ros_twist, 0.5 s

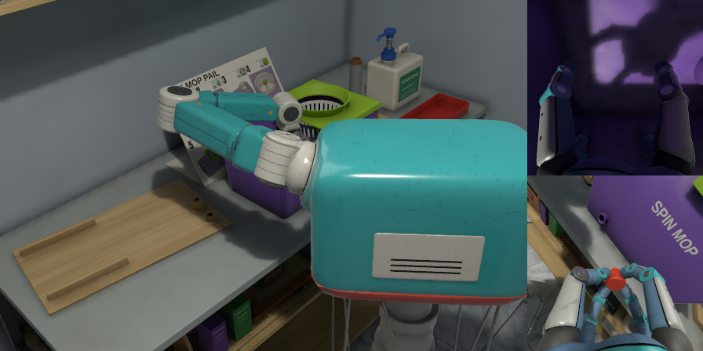R 355 61 73, 24 86 -46, 94 -31 -10, 21, tips 0 -17 122, 18 0 122, 0 17 122, -17 0 122. L 384 296 66, 1 0 -100, 99 13 1, 126, tips 0 73 123, 73 0 123, 0 -73 123, -73 0 123. Base. Camera -936 163 961, 82 13 -55, 12 -99 -5

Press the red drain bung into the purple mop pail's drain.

right_twist: {linear: {x: -0.035, y: 0.070, z: -0.045}, angular: {x: 0.40, y: 0.34, z: -0.47}}
right_gripper: {position: 0.006}
right_thumb: {thumb_x: 0.000, thumb_y: 0.002, thumb_z: -0.001}
right_index: {index_x: 0.000, index_y: 0.000, index_z: 0.000}
right_middle: {middle_x: 0.000, middle_y: 0.000, middle_z: 0.000}
right_ring: {ring_x: 0.000, ring_y: 0.000, ring_z: 0.000}
left_twist: {linear: {x: -0.004, y: -0.006, z: -0.020}, angular: {x: 0.00, y: 0.00, z: 0.00}}
left_gripper: {position: 0.126}
left_thumb: {thumb_x: 0.000, thumb_y: 0.000, thumb_z: 0.000}
left_index: {index_x: 0.000, index_y: 0.000, index_z: 0.000}
left_middle: {middle_x: 0.000, middle_y: 0.000, middle_z: 0.000}
left_ring: {ring_x: 0.000, ring_y: 0.000, ring_z: 0.000}
cmd_vel: {linear: {x: 0.000, y: 0.000}, angular: {z: 0.000}}
